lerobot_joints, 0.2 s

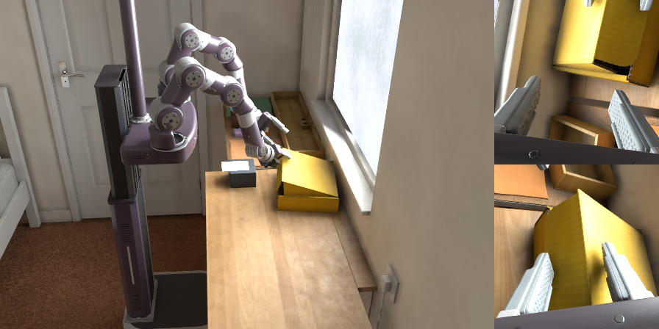R joints -19 34 76 56 143 42 -41, 493 52 123, 54 61 -59, 77 -6 64, 56. L joints 20 26 77 66 120 54 -62, 501 182 158, 71 -49 -50, -56 3 -83, 76. Torso joints 877. Base. Camera 223 -1779 1209, 6 86 -51, 100 -7 0
{"right_j1.pos": -18.5, "right_j2.pos": 33.5, "right_j3.pos": 75.5, "right_j4.pos": 56.2, "right_j5.pos": 142.6, "right_j6.pos": 41.8, "right_j7.pos": -40.8, "right_grip.pos": 59, "left_j1.pos": 20.0, "left_j2.pos": 26.4, "left_j3.pos": 77.5, "left_j4.pos": 65.7, "left_j5.pos": 119.6, "left_j6.pos": 54.4, "left_j7.pos": -62.5, "left_grip.pos": 81, "t1.pos": 877.1, "forward.pos": 0.0, "left.pos": 0.0, "turn_left.pos": 0.0}

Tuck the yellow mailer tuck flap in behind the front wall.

{"right_j1.pos": -18.1, "right_j2.pos": 34.6, "right_j3.pos": 74.5, "right_j4.pos": 55.3, "right_j5.pos": 141.9, "right_j6.pos": 41.3, "right_j7.pos": -40.3, "right_grip.pos": 59, "left_j1.pos": 20.0, "left_j2.pos": 26.5, "left_j3.pos": 77.4, "left_j4.pos": 65.6, "left_j5.pos": 119.6, "left_j6.pos": 54.3, "left_j7.pos": -62.4, "left_grip.pos": 81, "t1.pos": 877.1, "forward.pos": 0.0, "left.pos": 0.0, "turn_left.pos": 0.0}
